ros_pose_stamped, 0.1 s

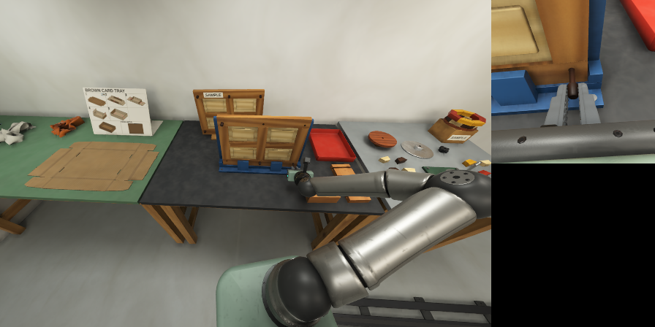R 526 -203 63, 85 -18 -50, -21 -98 0, 13. Base. Head -9 47. Camera 11 137 705, 67 -11 -73, -16 -99 0
pose: {position: {x: 0.5260, y: -0.2031, z: 0.0635}, orientation: {x: 0.862, y: -0.091, z: 0.496, w: 0.053}}
gripper: {position: 0.0125}
base: {forward: 0.0000, left: 0.0000, turn_left: 0.000}
head: {pan: -0.159, tilt: 0.819}

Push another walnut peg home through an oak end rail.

pose: {position: {x: 0.5426, y: -0.2068, z: 0.0635}, orientation: {x: 0.862, y: -0.091, z: 0.497, w: 0.054}}
gripper: {position: 0.0000}
base: {forward: 0.0000, left: -0.0001, turn_left: 0.000}
